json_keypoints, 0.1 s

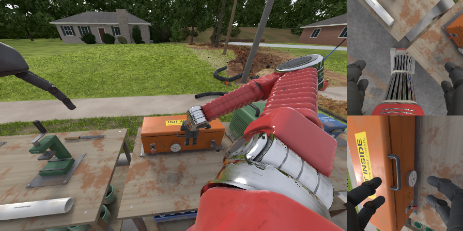R 316 -497 257, 36 -37 -86, -61 60 -52, 75, tips 18 -46 146, 18 45 146, -18 45 146, -18 -45 146. L 470 -31 566, 0 0 -100, 0 -100 0, 126, tips 18 74 147, 18 -74 147, -18 -74 147, -18 74 147. Camera 70 -69 713, 53 -64 -55, -77 -63 0
{"right": {"points": [272.6, -453.1, 360.0, 344.7, -525.9, 281.6, 287.0, -468.6, 232.7], "thumb": [18.4, -46.3, 146.4], "index": [18.4, 44.6, 146.5], "middle": [-18.4, 44.8, 146.4], "ring": [-18.4, -44.6, 146.1]}, "left": {"points": [470.5, -31.5, 686.4, 470.4, -104.5, 566.4, 470.3, 41.6, 566.4], "thumb": [18.4, 74.0, 146.6], "index": [18.4, -74.0, 146.6], "middle": [-18.4, -74.0, 146.6], "ring": [-18.4, 74.1, 146.5]}}

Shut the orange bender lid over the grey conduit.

{"right": {"points": [270.7, -451.6, 368.6, 341.0, -522.3, 286.7, 282.3, -463.8, 240.7], "thumb": [18.4, -45.3, 146.4], "index": [18.4, 45.6, 146.5], "middle": [-18.4, 44.8, 146.3], "ring": [-18.4, -45.1, 146.1]}, "left": {"points": [470.6, -31.5, 686.4, 470.6, -104.5, 566.4, 470.5, 41.6, 566.4]}}
